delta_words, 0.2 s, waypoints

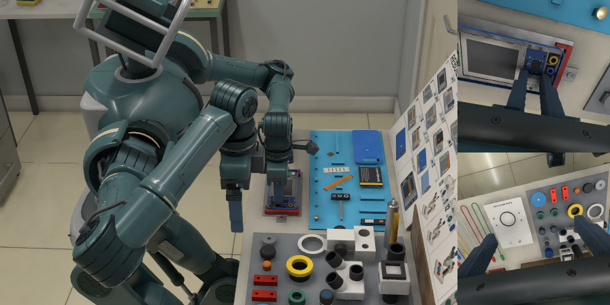R -24 734 896, 0 100 0, 11 0 99, 110. L 62 1029 1277, 0 100 0, -11 0 -99, 18. Base. Camera 1061, -3 57 82, 100 6 0

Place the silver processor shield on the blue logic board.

R right 0 L down 1 close 2 B500500500
